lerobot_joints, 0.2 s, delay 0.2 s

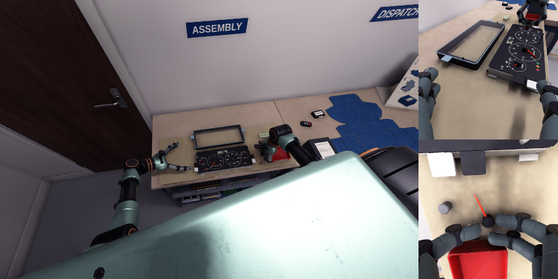R joints -10 31 85 31 -73 8, 363 -435 19, 5 -1 -100, 98 -19 5, 12, tips 0 -17 130, 12 17 132, -12 7 129. L joints 11 -4 57 66 -71 -16, 478 -5 78, 15 -89 -42, -99 -16 0, 126, tips 0 75 145, 12 -74 147, -12 -74 147. Torso joints 933. Base. Head -20 60. Camera 116 -25 828, 47 -17 -87, -34 -94 0
{"right_j1.pos": -10.2, "right_j2.pos": 31.0, "right_j3.pos": 85.2, "right_j4.pos": 31.0, "right_j5.pos": -72.7, "right_j6.pos": 8.3, "right_grip.pos": 9, "right_thumb_x.pos": 0.0, "right_thumb_y.pos": -17.1, "right_thumb_z.pos": 129.9, "right_index_x.pos": 11.5, "right_index_y.pos": 16.8, "right_index_z.pos": 131.9, "right_middle_x.pos": -11.5, "right_middle_y.pos": 6.9, "right_middle_z.pos": 129.3, "left_j1.pos": 11.1, "left_j2.pos": -3.6, "left_j3.pos": 56.8, "left_j4.pos": 66.1, "left_j5.pos": -70.9, "left_j6.pos": -16.3, "left_grip.pos": 100, "left_thumb_x.pos": 0.0, "left_thumb_y.pos": 74.9, "left_thumb_z.pos": 145.2, "left_index_x.pos": 11.5, "left_index_y.pos": -74.1, "left_index_z.pos": 146.5, "left_middle_x.pos": -11.5, "left_middle_y.pos": -74.1, "left_middle_z.pos": 146.5, "t1.pos": 933.1, "forward.pos": 0.0, "left.pos": 0.0, "turn_left.pos": 0.0, "pan.pos": -20.1, "tilt.pos": 59.9}

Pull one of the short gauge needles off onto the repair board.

{"right_j1.pos": -11.8, "right_j2.pos": 33.3, "right_j3.pos": 91.9, "right_j4.pos": 32.3, "right_j5.pos": -76.9, "right_j6.pos": 13.9, "right_grip.pos": 17, "right_thumb_x.pos": 0.0, "right_thumb_y.pos": -20.0, "right_thumb_z.pos": 129.9, "right_index_x.pos": 11.5, "right_index_y.pos": 19.5, "right_index_z.pos": 130.8, "right_middle_x.pos": -11.5, "right_middle_y.pos": 18.5, "right_middle_z.pos": 130.2, "left_j1.pos": 11.1, "left_j2.pos": -3.6, "left_j3.pos": 56.7, "left_j4.pos": 66.1, "left_j5.pos": -70.9, "left_j6.pos": -16.3, "left_grip.pos": 100, "left_thumb_x.pos": 0.0, "left_thumb_y.pos": 75.2, "left_thumb_z.pos": 145.1, "left_index_x.pos": 11.5, "left_index_y.pos": -74.1, "left_index_z.pos": 146.5, "left_middle_x.pos": -11.5, "left_middle_y.pos": -74.1, "left_middle_z.pos": 146.5, "t1.pos": 933.1, "forward.pos": 0.0, "left.pos": 0.1, "turn_left.pos": 0.0, "pan.pos": -20.0, "tilt.pos": 59.9}
